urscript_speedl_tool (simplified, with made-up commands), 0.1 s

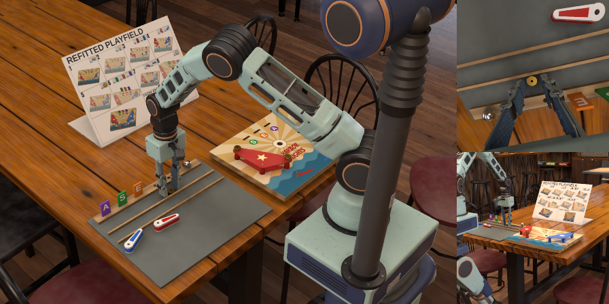R -166 1120 1292, 0 100 0, -69 0 -72, 33. Base. Camera 1154, 0 61 79, 100 0 0

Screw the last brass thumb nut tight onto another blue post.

speedl(in_tool([0.000, 0.000, 0.000, 0.00, 0.00, 0.00]), a=5)
rq_move(228)
set_base([0.000, 0.000, 0.00])
